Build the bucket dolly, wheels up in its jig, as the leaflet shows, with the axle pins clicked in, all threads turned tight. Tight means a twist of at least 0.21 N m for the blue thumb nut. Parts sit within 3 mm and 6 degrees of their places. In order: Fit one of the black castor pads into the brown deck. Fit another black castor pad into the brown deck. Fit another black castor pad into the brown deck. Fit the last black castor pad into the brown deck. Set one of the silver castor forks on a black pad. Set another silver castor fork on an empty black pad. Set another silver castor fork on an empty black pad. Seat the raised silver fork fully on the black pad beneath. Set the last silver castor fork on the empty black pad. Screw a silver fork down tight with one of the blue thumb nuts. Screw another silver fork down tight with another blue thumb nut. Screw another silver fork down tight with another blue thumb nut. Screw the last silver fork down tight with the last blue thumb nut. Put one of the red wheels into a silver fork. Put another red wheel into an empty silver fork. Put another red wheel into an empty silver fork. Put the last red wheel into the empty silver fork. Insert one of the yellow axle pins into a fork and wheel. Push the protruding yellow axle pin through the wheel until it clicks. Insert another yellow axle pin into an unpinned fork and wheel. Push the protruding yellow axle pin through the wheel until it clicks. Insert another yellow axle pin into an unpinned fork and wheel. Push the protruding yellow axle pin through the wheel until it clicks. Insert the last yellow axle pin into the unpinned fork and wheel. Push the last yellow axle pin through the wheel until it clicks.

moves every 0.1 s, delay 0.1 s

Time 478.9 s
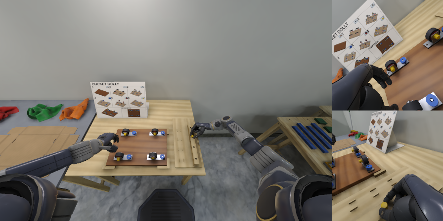C549 R545675347446571455435500576003t516533625i516558626m506543572r490540564l479539558e593608282 L423655319500600500500500400042t515482624i524425625m506424625r490460566l479460559e371568244 E500549

R500499498m500500497r500500497l501501497
R500493498m500500497r500500497
R500485499t499512496i502489496m500500497r500500497l500500498
R500474499t499508498i501492498m500500497r500500497l500500498e514491494
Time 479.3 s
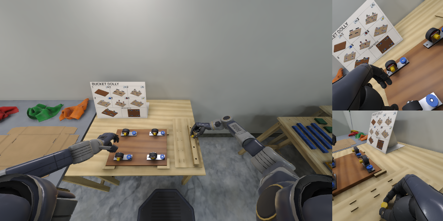C549 R545672347446571455435500576003t515533625i516558626m506544569r490540561l479540555e595608281 L423655319500600500500500400042t515482624i524425625m506424625r490460566l479460559e371568244 E500549

R499466498500500499500t500507498i501493498m500500497l500500498e518488493
R493461494503496495500m500500497r500501498l500501499e519485492
R486461488506492491500t501509498i501492498m500501498l500501499e520482493
R479468482508491489500t501510497i501490497m500501498e517482495
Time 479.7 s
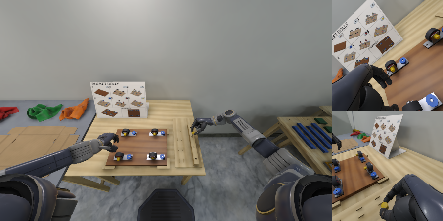C549 R542656344454577455431501572003t515533625i516559626m506544565r490541558l479541553e603601277 L422655319500600500500500400042t515482624i524425625m506424625r490460566l479460559e371568244 E500549

R474477478508490488500t502511497i502489497r499501499l500501499e513484498
R471485477509489489500t501512496i502487495m500500498r499501498l500501499e509485502
R471491477510489489500t501514496i502486495
R472493477510490489500t501512496i502488495r500501499l500500499
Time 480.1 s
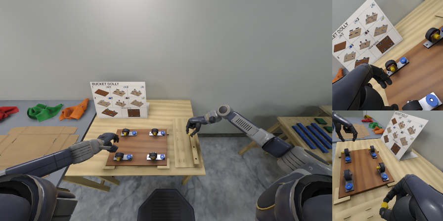C549 R531650335476589461421505561003t515533625i516558626m507545563r490542557l478542552e608594277 L423655319500600500500500400042t515482624i524425625m506424625r490460566l479460559e371568244 E500549

R473495477510490490500t501508498i501493498r500501499
R474497478511490490500i501494498m500500501r500501500
R475497478511490490500t501507498m500500502r500500501l501499501
R475498478511489491500
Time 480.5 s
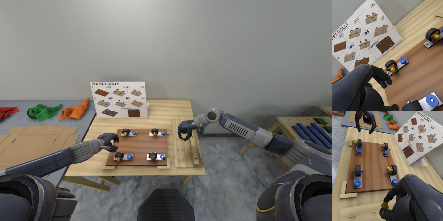C549 R520649326496597474414510550004t515533625i516559626m507545564r490543557l478541551e608589283 L423655319500600500500500400042t515482624i524425625m506424625r490460566l479460559e371568244 E500549

R475499478512489491500r500499502l501499502e490487522
R475499478512490491500
R476499478512490492500
R476500478513490492500
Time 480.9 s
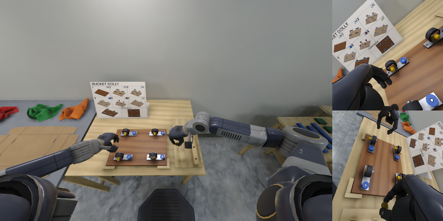C549 R510649318512599493408514537004t515533624i516559626m507545565r490542559l479540553e603585292 L423655319500600500500500400042t515482624i524425625m506424625r490460566l479460559e371568244 E500549

R477500478513490493500
R477501478513490493500
R477502478514489493500
R477504478514489494500
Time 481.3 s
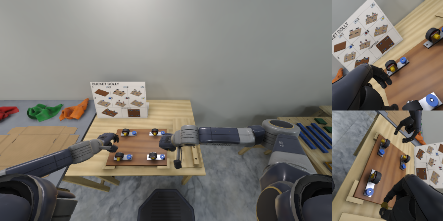C549 R500649309522596515405518526004t515533624i516559626m507545565r490542559l479540553e591587301 L423655319500600500500500400042t515482624i524425625m506424625r490460566l479460559e371568244 E500549

R477506478514490495500
R477508477514490495500
R478510477514490495500e457512512
R479515478515490496500
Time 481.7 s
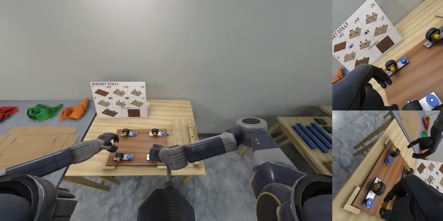C549 R490652301526589539403521515004t515533624i516559626m507545565r490542559l479540553e574593307 L423655319500600500500500400042t515482624i524425625m506424625r490460566l479460559e371568244 E500549

R480520480515489496500
R483525482515489497500
R486530485515490497500
R488532488514491498500e472514494
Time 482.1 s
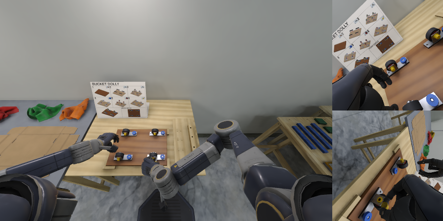C549 R481663294522576561403524505004t515533624i516559626m507545565r490542559l479540553e558601306 L423655319500600500500500400042t515482624i524425625m506424625r490460566l479460559e371568244 E500549

R490530492512491499500t501508498i501492498m500499501e477511494
R494524498509493499500t501509497i501491497r500501499e487507496
R498517503506495500500t501508498i501492498m500500499l500501499
R500509503t500507499m500501499
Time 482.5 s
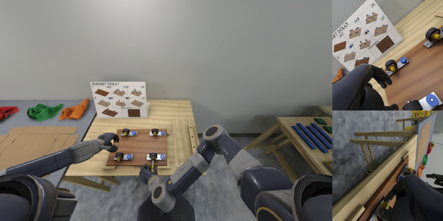C549 R478674294516566574403526498003t516533624i516559626m507544565r490542558l479541553e551605304 L423655319500600500500500400042t515482624i524425625m506424625r490460566l479460559e371568244 E500549

hold
Rm500500501l500500501
Rt501507498
hold
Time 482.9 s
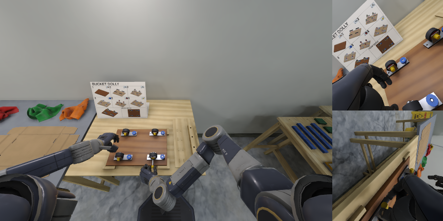C549 R478674294516565574403525498004t515533625i516559626m507544565r490542558l478541553e551605304 L423655319500600500500500400042t515482624i524425625m506424625r490460566l479460559e371569244 E500549

R500499499500502500500
R500498500500504499500
R500499501
R500499503
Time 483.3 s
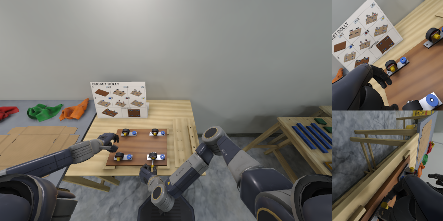C549 R478674295519565573404526501004t516533625i516559626m507544566r490542558l478541553e550606303 L423655319500600500500500400042t515482624i524425625m506424625r490460566l479460559e371568244 E500549

R500499504
R501499504
R501500504
R501500503
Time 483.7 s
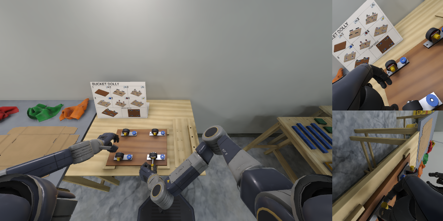C549 R477674297519565573404526501004t516533625i516559626m507544566r490542558l478541553e551605304 L423655319500600500500500400042t515482624i524425625m506424625r490460566l479460559e371568244 E500549

hold
R501499500
hold
hold
hold
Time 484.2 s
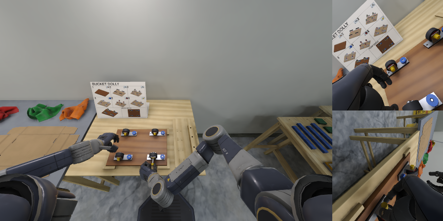C549 R477674297519565573404526501004t516533625i516559626m507544566r490542558l478541553e551605304 L423655319500600500500500400042t515482624i524425625m506424625r490460566l479460559e371568244 E500549

hold
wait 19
R501500501t500509497i501491497r500499501
R501500504t501510497i502490497m500500499r500500499l501500499
R501499506m500500498
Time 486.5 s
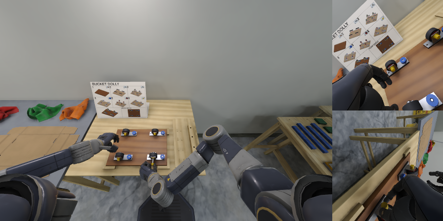C549 R477674298519565573404526501003t516533625i516559626m507544565r490542558l478541553e551604304 L423655319500600500500500400042t515482624i524425625m506424625r490460566l479460559e371568244 E500549

R501499506r500501498l500500498
R501499506t500510497
R501500507t500512497i501489496m500501499
R501500506t500513496i502487495
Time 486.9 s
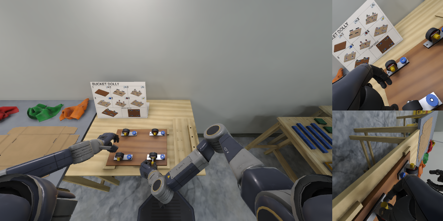C549 R477674300518566573404526501003t516533625i516558626m507545564r490543556l478541551e552604305 L423655320500600500500500400042t515482624i524425625m506424625r490460566l479460559e371569245 E500549

Rt500515495i502485494l500501500
Rt500518494i502483494
Rt501519493i503482493
Rt501521492i504480492
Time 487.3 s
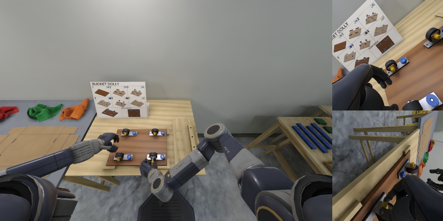C549 R477674301519566573404526501003t516534624i516558626m507545563r490543556l478542551e552603305 L423655319500600500500500400042t515482624i524425625m506424625r490460566l479460559e371569244 E500549

Rt501516495i503484494
Rt500505499i499494498
Rt500499500i498500500
Rt500497500i499502500
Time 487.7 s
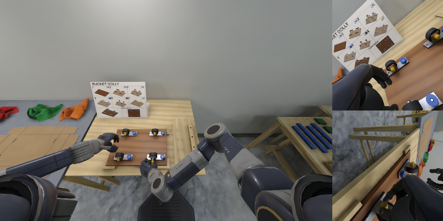C549 R477674301519565573404526501004t516533625i517559626m507545563r490543556l478542551e552603305 L423655319500600500500500400042t515482624i524425625m506424625r490460566l479460559e371568244 E500549

Rt500497500i499503500
Rt500496500i499504499
Rt499493500i498508499m500498503r500499502l501498503
Rt499495500i499507500m500499504r500498506l500499503
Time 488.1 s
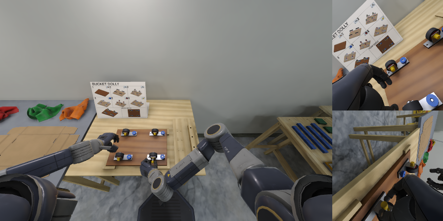C549 R477674302519565573404526501012t516528625i515564625m507545564r490543557l478541552e552603305 L423655319500600500500500400042t515482624i524425625m506424625r490460566l479460559e371568244 E500549

Rt499498500m500500505r500499505l500499504
Ri500501500m500500504
Rm500498505r500500502
Rm499498504r500500502l500500502
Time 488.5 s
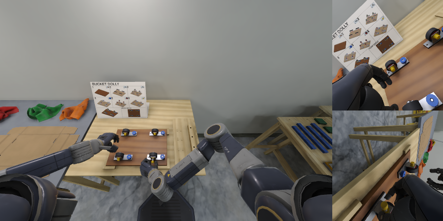C549 R477674301519565573404526501015t515525625i515569626m507543570r490541562l478540556e552603305 L423655319500600500500500400042t515482624i524425625m506424625r490460566l479460559e371568244 E500549

R501499498m499499503
R501499496r500500502
R501500494m500501502r500499503l501499502
R501500491r500499502
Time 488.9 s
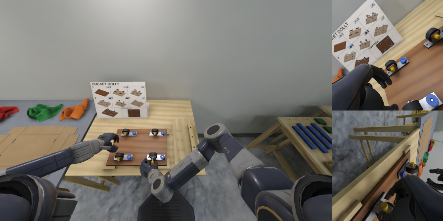C549 R477674300519565573404526501015t515525625i515569626m506542573r490541565l478540558e552604305 L423655319500600500500500400042t515482624i524425625m506424625r490460566l479460559e371568244 E500549

R502499489l501499502
R505498491m500501501e499500501
R509497495e503497502
R512497497e508496503
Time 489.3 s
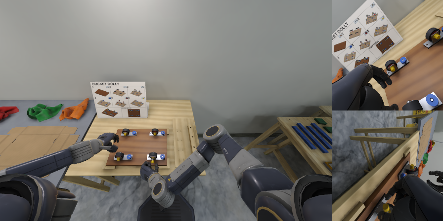C549 R479673297519565573404526501015t515525625i515569626m506543574r490540566l479539560e552604305 L423655319501600500500500400042t515482624i524425625m506424625r490460566l479460559e371568244 E500549

R514497499e509495503
R509497502
R504499506
R501500506
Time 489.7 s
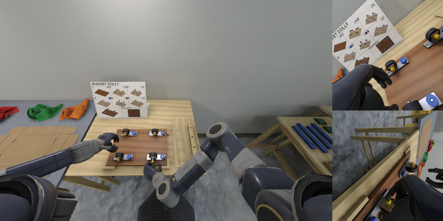C549 R483673298519566573404526501015t515525625i515569625m506544574r490540566l479539560e555602306 L423655319500600500500500400042t515482624i524425625m506424625r490460566l479460559e371568244 E500549

R501499507
R501499510
R502499512
R502500513
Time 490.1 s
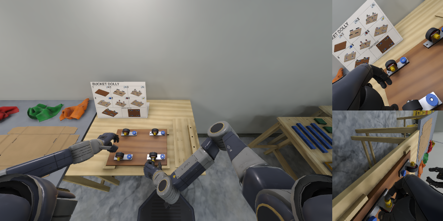C549 R483673300518566573404526500014t515525625i516566625m506544574r490540566l479539560e556601307 L423655320500600500500500400042t515482624i524425625m506424625r490460566l479460559e371568245 E500549

R502500515i498503501
R502499518
R502500515i497504501
R502500506
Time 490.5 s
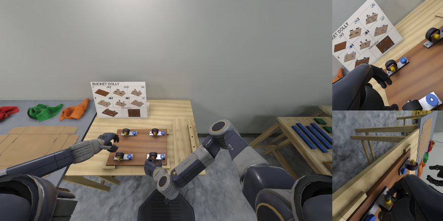C549 R483673303518567572403526499014t515525625i516566625m506544574r490540566l479539560e557600308 L423655320500600500500500400042t515482624i524425625m506424625r490460566l479460559e371569245 E500549

R503499499
R501499494
R499500489i498503500
R500500490i500500499
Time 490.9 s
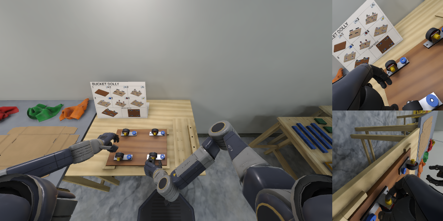C549 R483673300519566573404526501016t515525625i514570626m506544574r490540566l479539560e556602306 L423655319500600500500500400042t515482624i524425625m506424625r490460566l479460559e371568244 E500549

Ri501499500
R501499498i501498500
hold
R501499499t500496500i500503500
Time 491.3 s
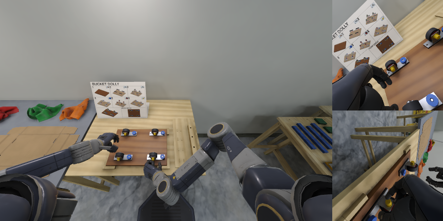C549 R483672299519565573404526501016t515525625i515569626m506544574r490540566l479539560e556602306 L423655319500600500500500400042t515482624i524425625m506424625r490460566l479460559e371568244 E500549

R501493498t500488500i500511500
R502484497500501501500t500480500i500519500e500494504
R505474499498504501500i500516500
R509465501495507501500
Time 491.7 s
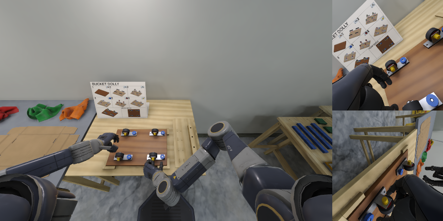C549 R484666298520567572403525503042t515508625i515586626m506544574r490540566l479539560e557600307 L423655319501600500500500400042t515482624i524425625m506424625r490460566l479460559e371568244 E500549

R514456504492510503500
R518451506490513504500e525485505
R523453508490514504500e529484503
R528459509490514505500e535486497
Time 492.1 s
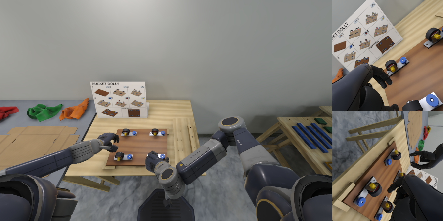C549 R491646300528577557404522517046t515505625i515589626m506544574r490540566l479539560e568594309 L423655319501600500500500400042t515482624i524425625m506424625r490460566l479460559e371568244 E500549

R533467511490515506500e544487490
R538475512490515506500
R541483513491515506500
R543489513491515507500
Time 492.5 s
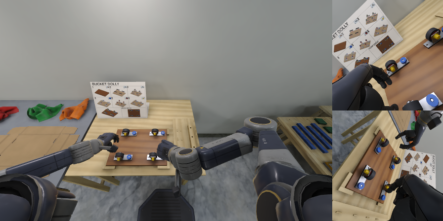C549 R507636305530587538408517535046t515505625i515589626m506544574r490540566l479539560e590589301 L423655319500600500500500400042t515482624i524425625m506424625r490460566l479460559e371568244 E500549

R543493514492515508500
R544496514492514508500
R544498514492514509500e546481445
R545499514493515509500e540480442
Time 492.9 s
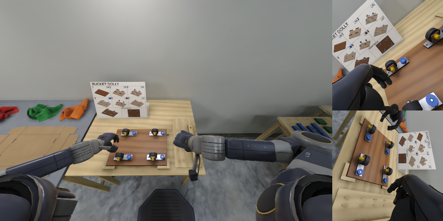C549 R526634311525595520416511553046t515505625i515589626m506544574r490540566l479539560e613582279 L423655319500600500500500400042t515482624i524425625m506424625r490460566l479460559e371568244 E500549

R546499515494515509500
R548499515494515510500
R550499515494515511500
R551499515495514511500
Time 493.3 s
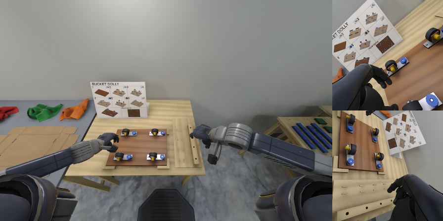C549 R546634317513599507429505570046t515505625i515589626m506544574r490540566l479539560e624574254 L423655319500600500500500400042t515482624i524425625m506424625r490460566l479460559e371568244 E500549

R548500514496513509500
R544500513497511508500
R534500510498508506500
R523500506499505504500e500497489
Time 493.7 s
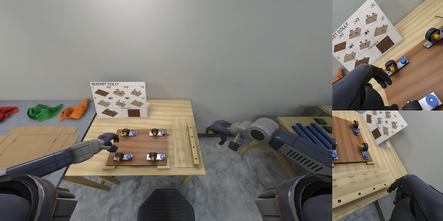C549 R564634323501600501441500581046t515505625i515589626m506544574r490540566l479539560e625570240 L422655320500600500500500400042t515482624i524425625m506424625r490460566l479460559e371568244 E500549

R511500502
R503499499500501500500
hold
hold
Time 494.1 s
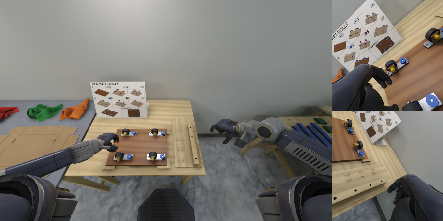C549 R567633324500600500443500582046t515505625i515589626m506544574r490540566l479539560e625569239 L423655320500600500500500400042t515482624i524425625m506424625r490460566l479460559e371568244 E500549

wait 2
R499500499
hold
R499500499
hold
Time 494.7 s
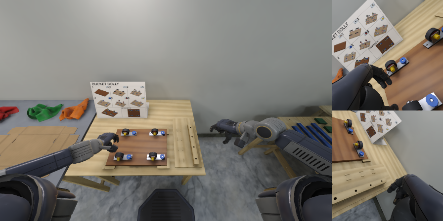C549 R567634324500600500443500582046t515505625i515589626m506544574r490540566l479539560e625569239 L423655319500600500500500400042t515482624i524425625m506424625r490460566l479460559e371568244 E500549

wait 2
L500499498t500509500i499491500m500491500
Lt500514500i499486500m500486500
L500500498500500501500i500488500
hold
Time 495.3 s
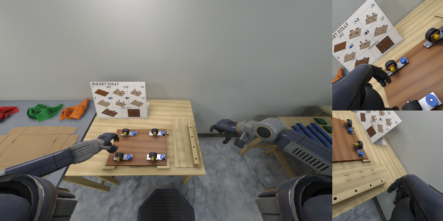C549 R567634324500600500443500582046t515505625i515589626m506544574r490540566l479539560e625569239 L422655319500600500500500400063t515492624i523414625m506414625r490460566l479460559e371568244 E500549

hold
L500499499
hold
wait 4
L497494499
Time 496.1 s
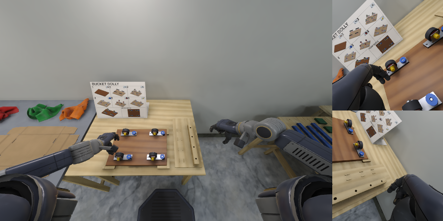C549 R567634324500600500443500582046t515505625i515589626m506544574r490540566l479539560e625569239 L423655319500600500500500400070t515495624i524411625m506410625r490460566l479460559e371568244 E500549

L493487499
L488479499
L484474498
L479470498
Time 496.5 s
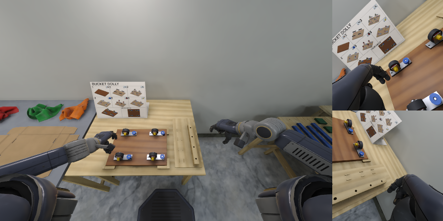C549 R567634324500600500443500582046t515505625i515589626m506544574r490540566l479539560e625569239 L419648319500600500500500400070t515496624i524411625m506410625r490460566l479460559e370557242 E500549

L477470499e507446496
L479479499
L483489499
L490496499e502491496
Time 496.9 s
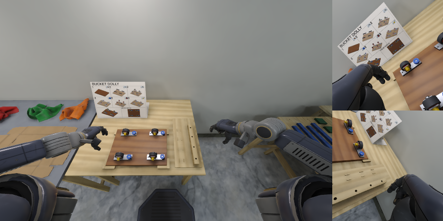C549 R567634324500600500443500582046t515505625i515589626m506544574r490540566l479539560e625569239 L409637319499600500500500400070t515496624i524411625m506410625r490460566l479460559e373539241 E500549

hold
hold
hold
hold
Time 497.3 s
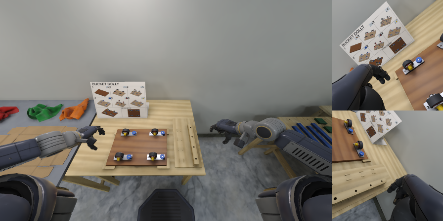C549 R567634324500600500443500582046t515505625i515589626m506544574r490540566l479539560e625569239 L408637319500600500500500400070t515496624i524411625m506410625r490460566l479460559e373539240 E500549

hold
hold
L500500499
hold
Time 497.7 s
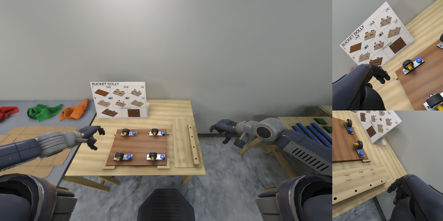C549 R567634324500600500443500582046t515505625i515589626m506544574r490540566l479539560e625569239 L408637319500600500500500400070t515496624i524411625m506410625r490460566l479460559e373539240 E500549

L500500499
hold
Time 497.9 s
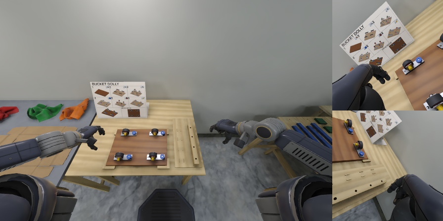C549 R567634324500600500443500582046t515505625i515589626m506544574r490540566l479539560e625569239 L408637319500600500500500400070t515496624i524411625m506410625r490460566l479460559e373539240 E500549

hold
hold
hold
hold
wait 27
done
